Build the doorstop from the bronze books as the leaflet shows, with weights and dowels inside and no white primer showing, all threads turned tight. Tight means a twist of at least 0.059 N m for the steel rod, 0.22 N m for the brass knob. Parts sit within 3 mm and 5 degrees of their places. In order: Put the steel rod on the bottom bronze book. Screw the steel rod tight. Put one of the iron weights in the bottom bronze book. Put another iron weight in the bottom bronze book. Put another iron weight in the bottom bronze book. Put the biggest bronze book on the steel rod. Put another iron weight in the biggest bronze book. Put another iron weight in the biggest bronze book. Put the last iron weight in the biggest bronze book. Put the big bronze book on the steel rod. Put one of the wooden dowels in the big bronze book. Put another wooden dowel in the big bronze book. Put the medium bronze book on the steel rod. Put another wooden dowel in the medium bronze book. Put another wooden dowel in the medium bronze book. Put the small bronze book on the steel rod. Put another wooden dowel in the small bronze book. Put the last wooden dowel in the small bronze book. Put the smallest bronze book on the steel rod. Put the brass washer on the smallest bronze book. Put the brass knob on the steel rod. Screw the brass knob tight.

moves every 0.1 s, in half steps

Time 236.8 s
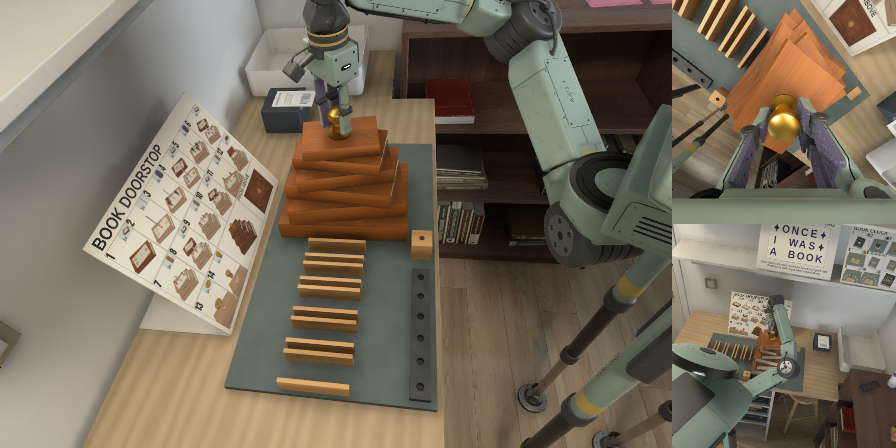C549 R490610408501600500451500587033e571583426

R497500500500612500500e500502500
R497500500502612501500e504498498
R497500500502610501500e503500500
R497500500502610501500e503498500
R499500502500612500500e503498500
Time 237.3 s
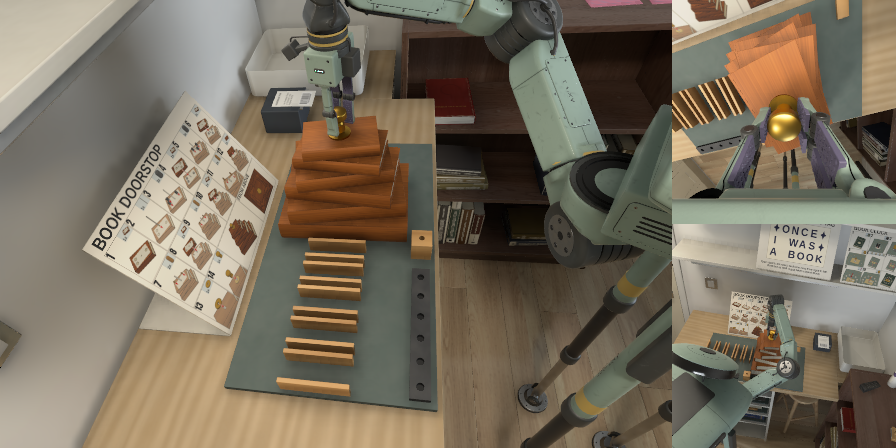C549 R490610408501600500550500587033e572583425

R499500502500610500500e502502501
R499500502502612501500e502504501
R499500502502610501500e500504503
R500500500500612500500e500504503
R500500500500612500500e504498498
